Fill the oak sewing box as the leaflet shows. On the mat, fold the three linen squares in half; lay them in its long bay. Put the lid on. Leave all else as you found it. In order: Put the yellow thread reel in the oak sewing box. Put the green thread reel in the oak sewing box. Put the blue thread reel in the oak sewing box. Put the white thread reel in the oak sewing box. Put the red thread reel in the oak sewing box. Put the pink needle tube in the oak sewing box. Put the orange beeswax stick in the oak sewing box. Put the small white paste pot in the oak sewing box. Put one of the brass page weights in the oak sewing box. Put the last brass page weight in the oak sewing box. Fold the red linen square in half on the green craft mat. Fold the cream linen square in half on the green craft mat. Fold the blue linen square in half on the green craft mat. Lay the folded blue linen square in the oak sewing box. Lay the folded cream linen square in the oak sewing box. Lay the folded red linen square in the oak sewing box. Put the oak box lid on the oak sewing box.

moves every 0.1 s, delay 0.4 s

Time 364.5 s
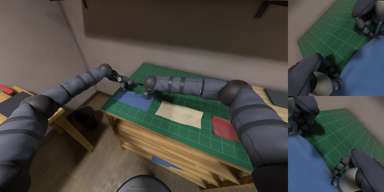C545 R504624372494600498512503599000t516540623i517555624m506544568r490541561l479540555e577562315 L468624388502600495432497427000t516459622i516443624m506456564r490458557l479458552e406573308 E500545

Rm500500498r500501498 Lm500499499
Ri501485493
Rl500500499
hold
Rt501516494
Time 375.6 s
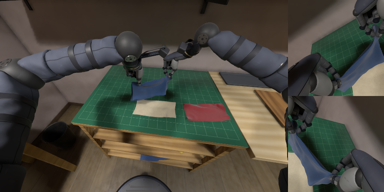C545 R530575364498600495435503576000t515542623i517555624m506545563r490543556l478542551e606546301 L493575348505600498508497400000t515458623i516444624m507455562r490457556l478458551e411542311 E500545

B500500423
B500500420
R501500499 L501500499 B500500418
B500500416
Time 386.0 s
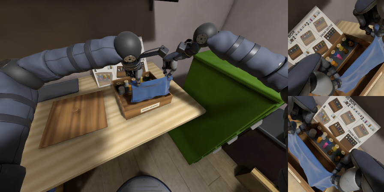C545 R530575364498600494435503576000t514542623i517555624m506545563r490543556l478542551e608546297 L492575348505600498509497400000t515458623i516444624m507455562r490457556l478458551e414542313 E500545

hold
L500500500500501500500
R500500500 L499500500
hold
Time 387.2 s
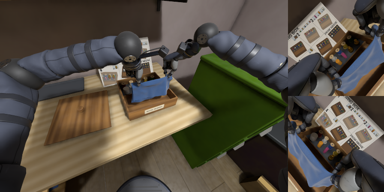C545 R530575364497600495435502576000t514542623i517555624m506545563r490543556l478542551e607546299 L493575348505600498508497400000t515458623i516444624m507455562r490457556l478458551e413542313 E500545

hold
hold
hold
hold
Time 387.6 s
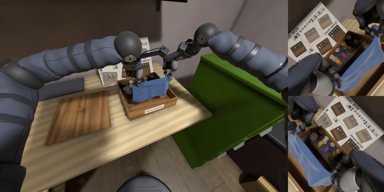C545 R530575364497600495435502576000t514542623i517555624m506545563r490543556l478542551e607546299 L493575348505600498508497400000t515458623i516444624m507455562r490457556l478458551e413542313 E500545

hold
hold
hold
hold
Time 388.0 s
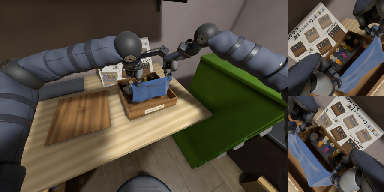C545 R530575364497600495435502576000t514542623i517555624m506545563r490543556l478542551e607546299 L493575348505600498508497400000t515458623i516444624m507455562r490457556l478458551e413542313 E500545

R499506498 L499506499
R498512497500501500500 L498512498500501500500
R498515496 L497515497
R498514496 L497514497500501500500
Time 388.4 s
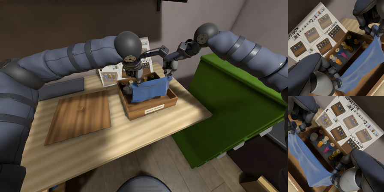C545 R530575364497600495435502576000t514542623i517555624m506545563r490543556l478542551e607546299 L493575348505600497508497400000t515458623i516444624m507455562r490457556l478458551e413542313 E500545

R498514496500501500500 L497514497
R499514496 L498514497
R500513494 L500513495
R503512493 L502512493
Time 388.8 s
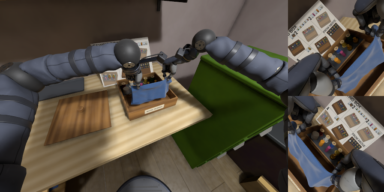C545 R529581362497600494435503576000t514542623i517555624m506545563r490543556l478542551e608549299 L492581347505600497507497400000t515458623i516444624m507455562r490457556l478458551e411546313 E500545

R504511492 L503512492
R503511492 L503511491
R503511492 L503511492
R503512493 L502511493
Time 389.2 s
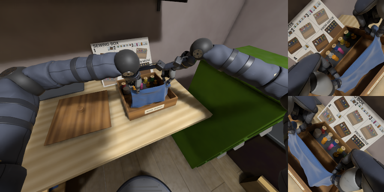C545 R529586360497600495436502577000t514542623i517555624m506545563r490543556l478542551e610551298 L492586345506600498506497400000t515458623i516444624m507455562r490457556l478458551e411548312 E500545

R502512496 L501512496
R500511501 L500512500
R498510505 L498510505
R497509508 L496508508
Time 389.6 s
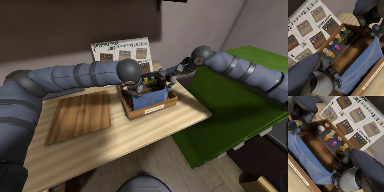C545 R531591357497600495436502577000t514542623i517555624m506545563r490543556l478542551e612553296 L493591342505600498506497400000t515458623i516444624m507455562r490457556l478458551e411551313 E500545

R496508510 L495507509e495501498
R496507510e494499506 L495507510e494500499
R496507510 L495507510
R496507509 L496508509
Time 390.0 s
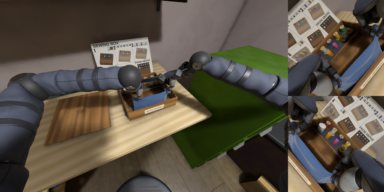C545 R530596358497600494436503577000t514542623i517555624m506545563r490543556l478542551e612555295 L493596342505600497506497400000t515458623i516444624m507455562r490457556l478458551e411554313 E500545

R496509509 L496509509
R497510510 L496510510
R497511510 L496511510
R496511510 L495512509
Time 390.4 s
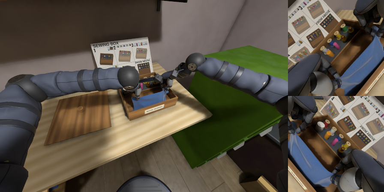C545 R528599362497600494436503577000t514542623i517555624m506545563r490543556l478542551e609556298 L491599347505600497506497400000t515458623i516444624m507455562r490457556l478458551e409555312 E500545

R496511510 L495511509
R496511510 L495510510
R496511509 L496511509
R497511509 L496511509
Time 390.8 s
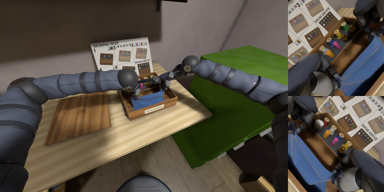C545 R527603366497600494436503577000t514542623i517555624m506545563r490543556l478542551e607558300 L489603351505600497506497400000t515458623i516444624m507455562r490457556l478458551e408557312 E500545

R496511510 L496511509
R496511510 L495511510
R496511509 L495511510
R497511509 L496510509
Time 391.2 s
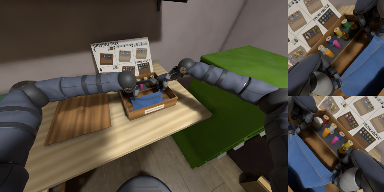C545 R525608370497600494436503577000t514542623i517555624m506545563r490543556l478542551e604560302 L487608355505600497506497400000t515458623i516444624m507455562r490457556l478458551e407560311 E500545

R497511510 L496510509
R496510510 L496510509
R497508508 L496509508
R498506505 L497506506
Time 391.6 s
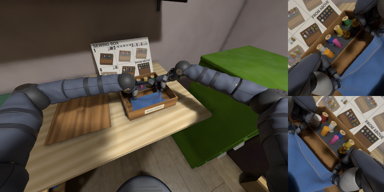C545 R524613374497600494436503577000t514542623i517555624m506545563r490543556l478542551e600563305 L486613359505600497506497400000t515458623i516444624m507455562r490457556l478458551e407562311 E500545

R499504504 L497504504
R499503505 L498503504e499497500
R498504505 L498504505
R498504505 L498503505
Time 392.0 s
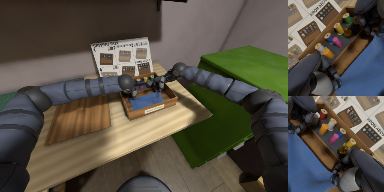C545 R522617378497600494436503577000t514542623i517555624m506545563r490543556l478542551e596565307 L484617363505600497506497400000t515458623i516444624m507455562r490457556l478458551e407565310 E500545

R499502503 L498502502
hold
hold
L500500500
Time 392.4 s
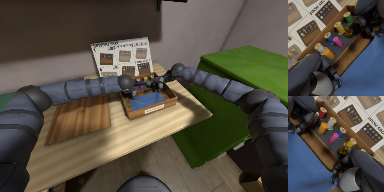C545 R521619380497600494436503577000t514542623i517555624m506545563r490543556l478542551e594566308 L483619365505600497506497400000t515458623i516444624m507455562r490457556l478458551e407564311 E500545

hold
Li503516494
Rt502509496i501490496m500500502r500499502l500499501 Lt501492497i502510496m500500502r500501502l500501501
Rt501497500i499501500m500500504r500497504l501499503 Lt500503500i500500499m500502507r500503504l500501503
Rt501489501i499509501m500499510r500498508l501497506 Lt499511501i498492501m500503508r500502508l501502507
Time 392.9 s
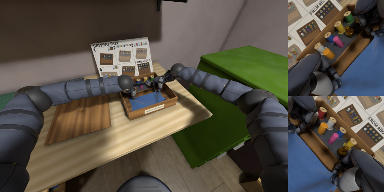C545 R521619381497600495436502577000t514542623i517555624m506545563r490543556l478542551e594567308 L483619366505600497506497400000t515458623i516444624m507455562r490457556l478458551e407564311 E500545

Rt501488501i499510501m500499508r500499507l501498507 Lt499513502i498491502m500501508l500501504
Rt500490501 L500500500500501500500
Rt500496501m500500502r500500502 Lt500504500m500499503r500500502l500500502
Rm500500502r500500501l500500501 Lt500501500m500500502r500500502l501501503
Rr500500501 Li500500499
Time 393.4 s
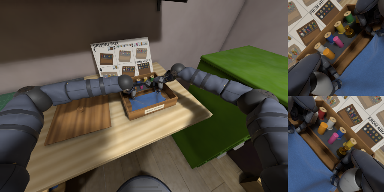C545 R521619381497600495436502577001t515536623i516559625m506544570r490540562l479539555e594566308 L483619365505600497506497400000t515464623i516441625m507457570r490460562l479460556e407564310 E500545

hold
hold
L500499500
R500499500 L500498500
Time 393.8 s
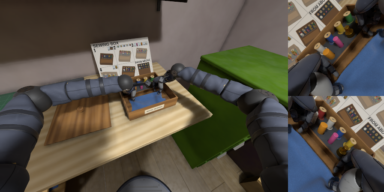C545 R521619381497600495436502577010t515529625i516564625m506543574r490540565l479539559e594566308 L483619366505600497506497400010t515471624i515435626m507456573r490460565l479461558e407564310 E500545

R500498500 L500497500
R500497500 L500497499
R500494500 L500494499
R500491499 L501491499
R500489498 L501490499
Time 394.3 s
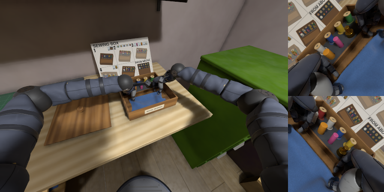C545 R521619381497600495436503577010t515529625i515565625m506543574r490540566l478539559e594566308 L483619366505600497506497400010t515471624i515436625m507457574r490460566l479461559e407564310 E500545

R501489498e502492500 L500490499
R501489499e502491500 L500490499
R501489498 L501488498
R502484493 L503483493
